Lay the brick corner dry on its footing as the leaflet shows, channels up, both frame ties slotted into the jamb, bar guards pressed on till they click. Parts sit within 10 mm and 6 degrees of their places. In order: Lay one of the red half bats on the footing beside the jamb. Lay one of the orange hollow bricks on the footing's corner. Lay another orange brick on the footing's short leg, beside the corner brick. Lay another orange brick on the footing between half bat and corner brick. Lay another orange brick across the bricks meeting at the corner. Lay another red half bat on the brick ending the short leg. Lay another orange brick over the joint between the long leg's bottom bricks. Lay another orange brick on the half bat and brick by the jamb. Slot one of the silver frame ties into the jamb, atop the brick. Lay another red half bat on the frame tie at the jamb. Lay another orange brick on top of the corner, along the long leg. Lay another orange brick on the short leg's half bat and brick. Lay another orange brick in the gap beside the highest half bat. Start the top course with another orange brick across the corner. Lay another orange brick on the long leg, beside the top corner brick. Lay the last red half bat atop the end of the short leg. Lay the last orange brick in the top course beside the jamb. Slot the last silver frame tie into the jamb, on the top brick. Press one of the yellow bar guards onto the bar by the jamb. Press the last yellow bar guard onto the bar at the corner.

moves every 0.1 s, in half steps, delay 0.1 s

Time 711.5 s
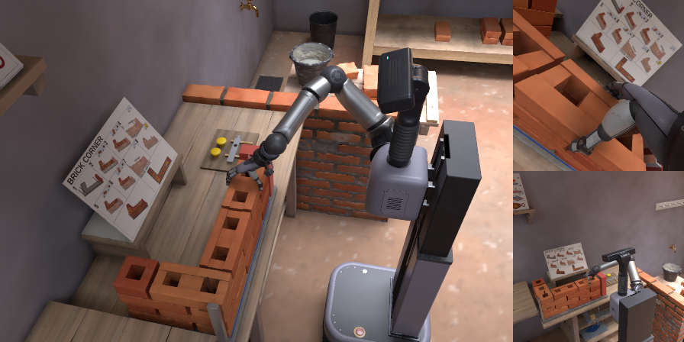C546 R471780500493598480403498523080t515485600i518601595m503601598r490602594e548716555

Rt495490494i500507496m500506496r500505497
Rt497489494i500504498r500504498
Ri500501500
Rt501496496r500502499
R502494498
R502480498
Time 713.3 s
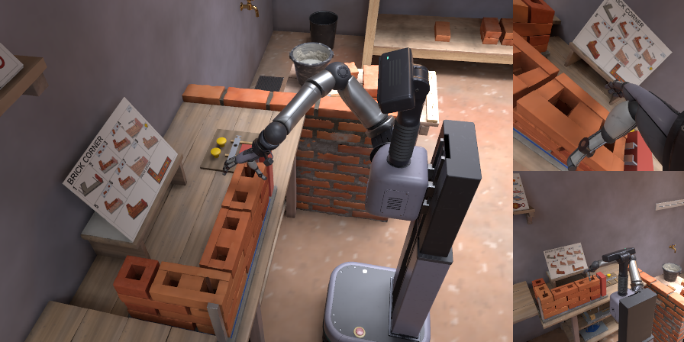C546 R471769500493598480403498523080t513472592i518606593m503605594r490608591e551712555

Rt500515509i496484509m501438477r501431482
Rt502513507i498487507m502455465r502442464
Ri499493503r502472462
Rt501504502r501493480
Rt498502501
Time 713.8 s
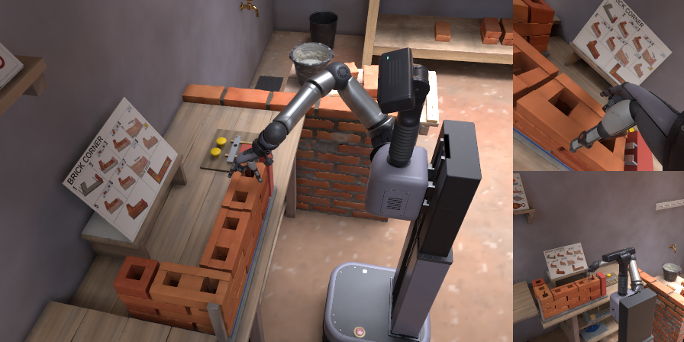C546 R471769500493598480403498523062t515488603i513589604m505537565r491535560e551712555

Rm500499499r501500497
R502486498t499508501i500492501
R502464498t500515501i500488501r500500499e504498504
R495440512502500500500t500515501i500489500
R482424535506500498500t500512500
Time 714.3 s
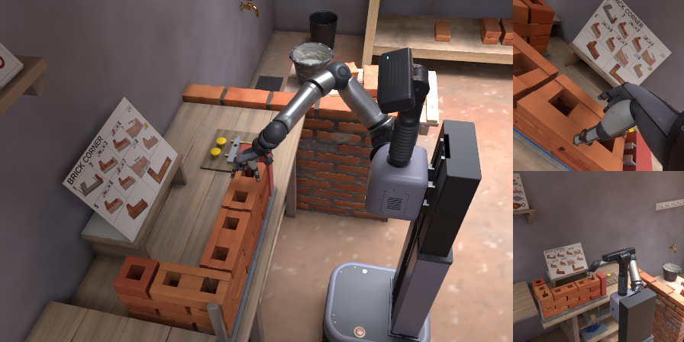C546 R471766500493598480403498524043t513500605i513577607m505536563r492534556e552712555

R466436566510500497500t500512500i500493499
R451472591514500495500t500506500i500489500
R444512607518500495500t500504500i500495500e485530521
R438538618520500495500t500502500i500495500
R438550620522500497500t500503500
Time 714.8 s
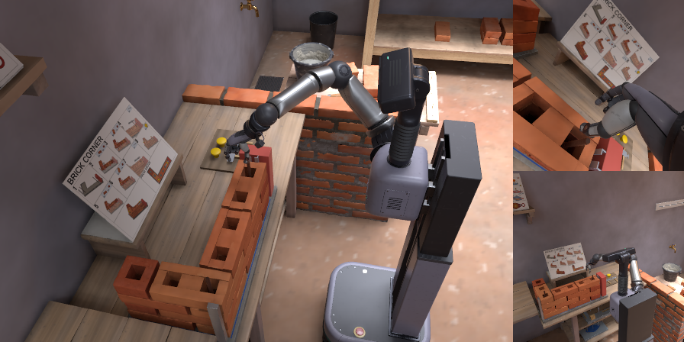C546 R464759515496599488403499523026t513512605i513566605m505536563r492534556e551715558

R441552621522500497500t500503500
R447554621522500497500t500508499i500492499m500500499r500500499
R453554623522498497500t500502500i500499500e479544515
R459558622524498497500e479546515
R465560624526498497500i499503500e479546515
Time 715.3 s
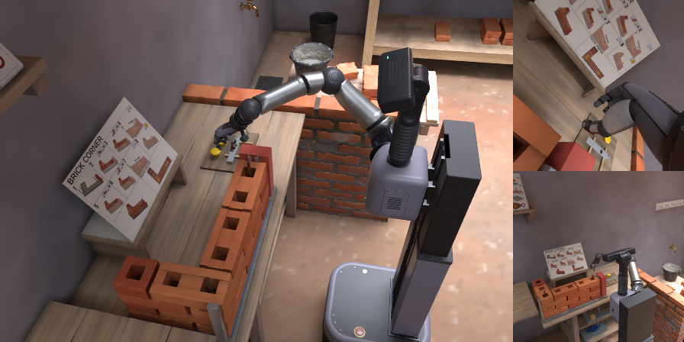C546 R452770540499600502403498522018t513518604i513561605m505536562r492534555e546723561

R471562624526500495500r500500501e481546513
R477562623526500495500
R485566623526500495500
R495568622528500496500
R507570622530498496500
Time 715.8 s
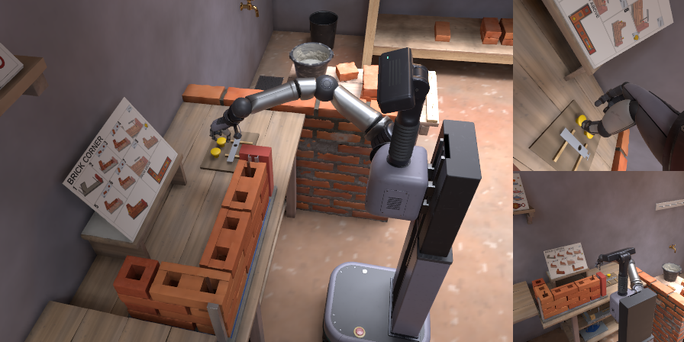C546 R447783566503598519402498521020t513517605i512563605m505536562r492534556e543732564

R517572619530498496500
R524578615530498494500e507536526
R530586607528500494500e507540526
R529600591524500497500e501546522
R522614567518500497500e493556512
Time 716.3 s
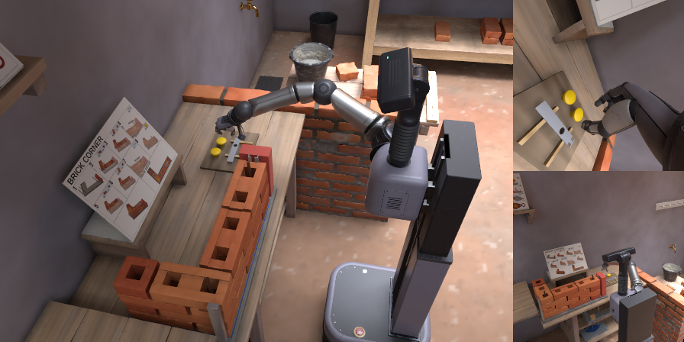C546 R451799590506592538402498520020t513517605i512563605m505536562r492534556e544739568

R514614541512500499500
R509600520
R504572506
hold
hold
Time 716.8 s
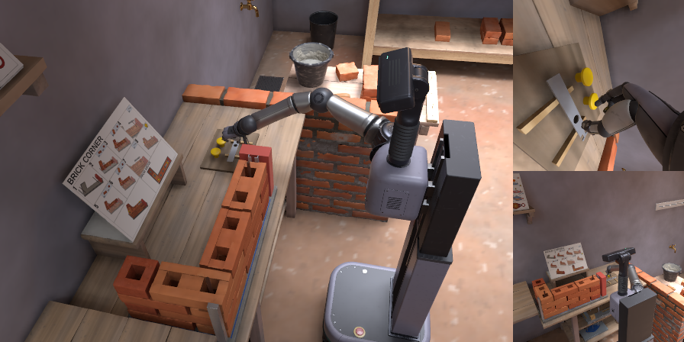C546 R453818598507589544402497520020t513517605i512563605m505536562r492534556e541748568

R502502498
hold
hold
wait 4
R502514496502502498500
R502532496
